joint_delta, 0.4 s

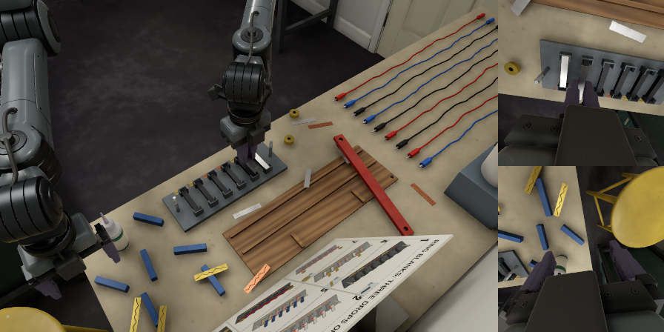R joints -3 -1 11 94 -3 -91 -17, 407 -313 103, 0 0 -100, 15 -99 0, 94. L joints -11 9 -36 97 -1 -84 46, 282 65 62, -1 1 -100, 13 -99 -1, 11. Torso joints 756. Base. Camera 747 -177 710, -53 28 -80, 47 88 0

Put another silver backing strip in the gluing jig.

R500500501500500500499500 L507494494484508507509489 B500500500
